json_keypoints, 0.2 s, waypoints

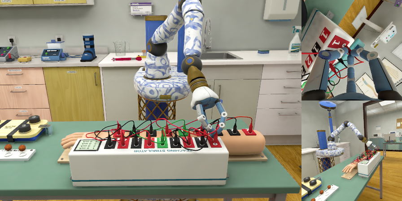R 715 164 963, 73 20 -66, 64 16 75, 7, tips 0 -19 146, 7 1 143, -8 1 141. Base. Camera 1356 -24 1297, -94 -1 -34, -1 100 -2
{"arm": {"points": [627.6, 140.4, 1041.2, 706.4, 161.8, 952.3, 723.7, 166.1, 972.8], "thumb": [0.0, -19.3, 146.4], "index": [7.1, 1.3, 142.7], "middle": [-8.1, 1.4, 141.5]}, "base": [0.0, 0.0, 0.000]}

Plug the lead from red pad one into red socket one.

{"arm": {"points": [628.0, 140.7, 1040.8, 708.7, 162.5, 954.1, 721.6, 165.6, 969.2], "index": [-3.6, -0.9, 136.5], "middle": [4.4, -1.7, 133.8]}, "base": [0.0, -0.1, 0.000]}
